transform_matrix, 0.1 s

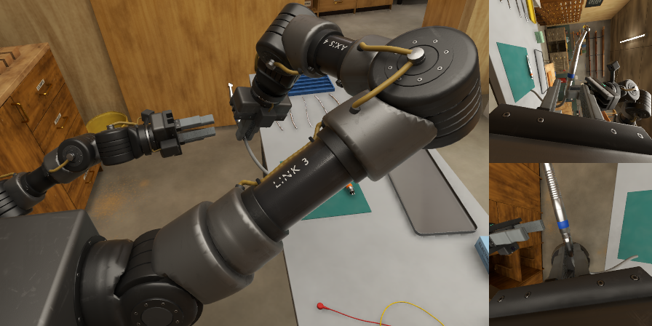R 449 -391 1082, 24 38 -89, 26 -91 -32, 13. L 484 -313 1090, 17 -99 0, -32 -5 95, 36. Camera -182 -376 1542, 76 -1 -65, -8 -99 -8
right matrix: 0.935 0.257 0.244 0.449 0.149 -0.911 0.384 -0.391 0.321 -0.323 -0.890 1.082; gripper: 0.013
left matrix: 0.931 -0.322 0.171 0.484 0.162 -0.054 -0.985 -0.313 0.327 0.945 0.002 1.090; gripper: 0.036

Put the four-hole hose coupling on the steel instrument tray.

right matrix: 0.949 0.218 0.227 0.443 0.133 -0.931 0.340 -0.435 0.285 -0.292 -0.913 1.078; gripper: 0.000
left matrix: 0.932 -0.323 0.167 0.479 0.159 -0.052 -0.986 -0.257 0.327 0.945 0.003 1.090
